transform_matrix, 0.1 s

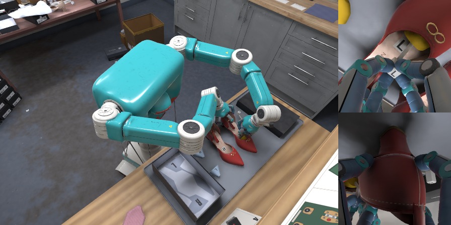R 418 161 77, 47 28 -83, 29 84 45, 64, tips 0 -40 123, 37 0 123, 0 38 123, -28 0 123. L 508 132 76, -26 10 -96, 91 -30 -28, 7, tips 0 10 122, 10 0 122, 0 -10 122, -10 0 122. Base. Camera 463 -510 925, -31 51 -80, 86 52 0
right matrix: -0.830 0.295 0.474 0.418 0.460 0.842 0.281 0.161 -0.317 0.451 -0.834 0.077; gripper: 0.064; thumb: 0.000 -0.040 0.123; index: 0.037 0.000 0.123; middle: 0.000 0.038 0.123; ring: -0.028 0.000 0.123
left matrix: 0.316 0.911 -0.265 0.508 0.949 -0.299 0.102 0.132 0.013 -0.283 -0.959 0.076; gripper: 0.007; thumb: 0.000 0.010 0.122; index: 0.010 0.000 0.122; middle: 0.000 -0.010 0.122; ring: -0.010 0.000 0.122
base: 0.000 0.000 0.000

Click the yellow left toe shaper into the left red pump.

right matrix: -0.832 0.294 0.470 0.418 0.460 0.840 0.287 0.162 -0.310 0.455 -0.835 0.077; gripper: 0.049; thumb: 0.000 -0.019 0.117; index: 0.007 0.000 0.112; middle: -0.002 0.008 0.112; ring: 0.001 0.000 0.108
left matrix: 0.314 0.942 -0.121 0.518 0.949 -0.310 0.053 0.128 0.012 -0.132 -0.991 0.067; gripper: 0.000; thumb: 0.000 -0.006 0.112; index: -0.015 -0.001 0.104; middle: 0.000 0.017 0.102; ring: 0.015 -0.001 0.104
